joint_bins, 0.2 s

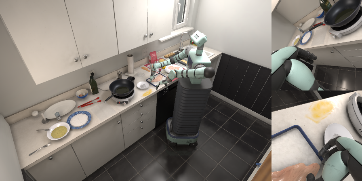R joints 30 35 -33 87 77 -86 7, 458 -195 30, -16 -20 -97, 61 75 -26, 28, tips 12 11 91, 13 68 91, 5 36 62. L joints -10 123 8 124 100 -47 61, 397 362 332, 0 0 -100, -100 0 0, 81, tips 13 10 103, 18 -89 104, 3 -89 105. Torso joints 432. Base. Camera 561 1630 1322, 6 -78 -62, -100 -4 -3

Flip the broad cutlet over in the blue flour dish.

134 129 128 132 134 121 136 91 128 128 128 128 127 129 128 128 129 128 128 128 128 128 128 128 255 128 128 128 128 128 128 128 128 128 128 128 128 128
